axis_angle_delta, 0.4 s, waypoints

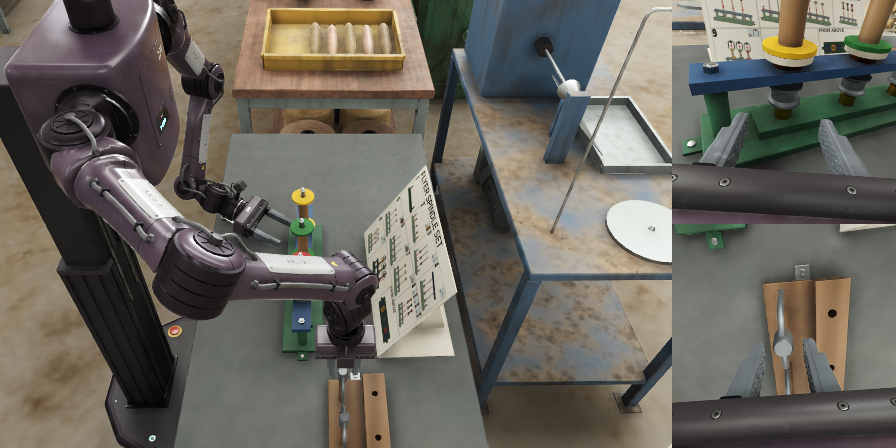R 470 -325 144, 0 0 -100, 100 0 0, 35. L 325 131 56, 89 -40 -24, -41 -91 0, 66. Base. Camera 424 -877 1124, 3 70 -72, 100 -3 2

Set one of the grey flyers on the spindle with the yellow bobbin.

right position: 0.0 0.0 -1.5; rotation: 0.43 -0.89 0.17 0.2
base: 0.0 0.0 0.0
